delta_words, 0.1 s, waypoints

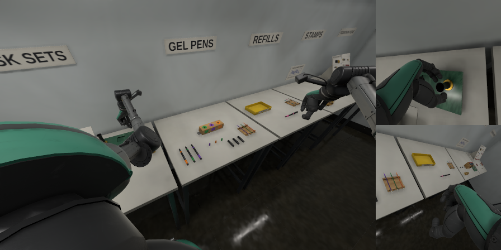R 486 313 446, 0 100 -1, 50 0 87, 26, tips 16 19 107, 16 76 108, 6 43 75, -10 40 66, -22 39 60. L -343 484 598, 29 94 -17, 82 -34 -47, 35, tips 15 -22 124, 23 -72 125, 7 -71 125, -10 -40 66, -21 -39 60. Base. Head 35 38. Camera 580, -1 63 78, 100 2 0

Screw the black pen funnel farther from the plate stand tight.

R right 0 tipaway 0 open 1t500500500i500500500m500500500r500499499l500500500 L near 1 ccw 27t500500500i500499500m500500500r500500500l500500500 B500500500 E500500
